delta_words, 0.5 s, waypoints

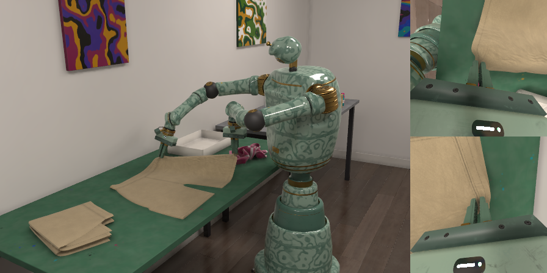R -255 694 2117, -34 94 -7, -84 -27 47, 8. L 132 640 1991, -1 100 -2, -91 0 41, 4. Base. Camera 764, -1 27 96, 100 3 0

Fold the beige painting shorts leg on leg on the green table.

R left 2 up 14 near 11 tipaway 8 tipleft 2 open 1 L left 12 up 33 near 26 tipaway 3 ccw 1 tipright 1 close 4 B500500500
